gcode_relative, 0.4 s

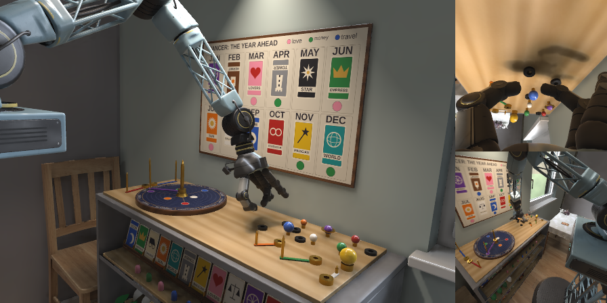R 708 -270 957, 2 -34 -94, 100 -2 3, 35, tips 0 -30 158, 30 124 157, 0 28 160, -30 121 160. Camera -181 -782 1301, 80 58 -16, 59 -80 5

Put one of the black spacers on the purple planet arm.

G91 G1 X-0.9 Y-7.3 Z-3.4 A0.0 B-0.4 C1.1 S34.5
